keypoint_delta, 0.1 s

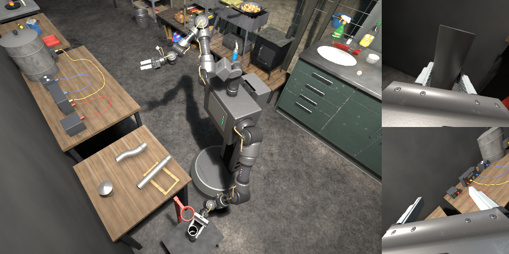R -328 886 1184, -96 11 -25, -20 34 92, 110. L 16 1478 247, -55 12 -82, -83 0 56, 55. Base. Camera 2109, 0 80 60, 100 0 0

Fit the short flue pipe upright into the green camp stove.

R500500500 L500502500508500494492500505 B500500500
